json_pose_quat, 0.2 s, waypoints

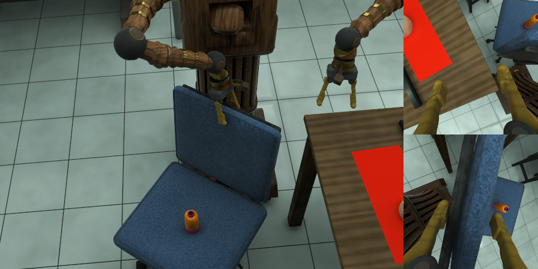R 351 -28 872, 27 20 -94, 78 -62 9, 74. L 432 307 987, 38 -8 -92, -20 -98 0, 90. Camera 1376 -153 2183, -58 2 -81, 8 100 -4
{"right": {"position": [0.351, -0.028, 0.872], "rotation": [0.032, -0.884, -0.436, -0.166], "gripper": 0.074}, "left": {"position": [0.432, 0.307, 0.987], "rotation": [0.020, 0.975, -0.097, 0.197], "gripper": 0.090}}

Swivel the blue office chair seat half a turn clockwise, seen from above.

{"right": {"position": [0.393, 0.015, 0.871], "rotation": [0.013, -0.929, -0.324, -0.177], "gripper": 0.068}, "left": {"rotation": [0.021, 0.975, -0.097, 0.197]}}
